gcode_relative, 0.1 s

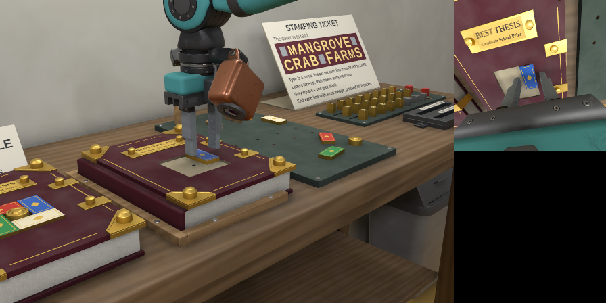R 678 185 55, 0 0 -100, -3 -100 0, 39. Base. Camera 78 704 315, 68 -65 -32, -69 -72 -1

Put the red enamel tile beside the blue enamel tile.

G91 G1 X-1.8 Y-19.4 Z2.5 A0.0 B0.0 C-2.7 S38.6
